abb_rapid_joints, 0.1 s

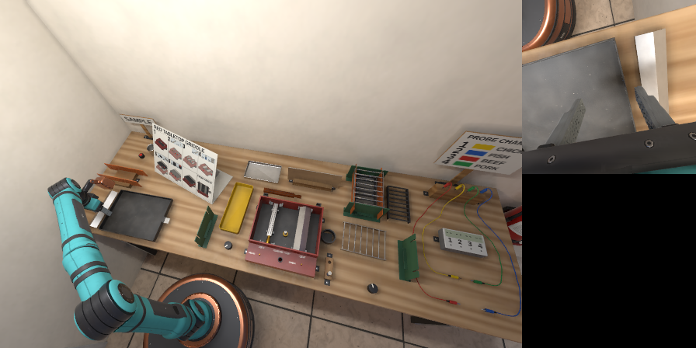R joints -61 0 101 0 80 56, 346 519 954, 0 -1 -100, -10 99 -1, 70. Base. Camera 240 -417 1957, 46 24 -86, 35 -94 -7
MoveAbsJ [-61.4,-0.1,100.5,-0.5,79.9,55.5], vmax, fine, tool0;
g_MoveTo 69.7;
Set_base [0.0,0.0,0.0];

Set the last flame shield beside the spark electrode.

MoveAbsJ [-65.3,4.5,96.1,0.0,79.5,59.4], vmax, fine, tool0;
Set_base [-0.1,0.3,0.0];
